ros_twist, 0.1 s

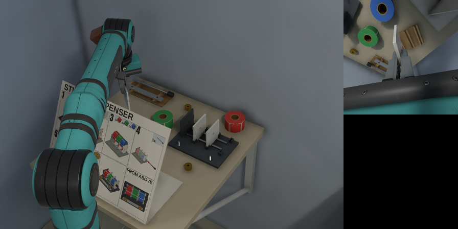R 634 176 1020, 7 7 -99, -64 77 1, 5. Base. Camera -402 -466 1946, 69 32 -65, 38 -92 -5

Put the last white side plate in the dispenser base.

twist: {linear: {x: 0.023, y: -0.273, z: -0.002}, angular: {x: 0.00, y: -0.03, z: -0.77}}
gripper: {position: 0.000}
cmd_vel: {linear: {x: 0.000, y: 0.000}, angular: {z: 0.00}}
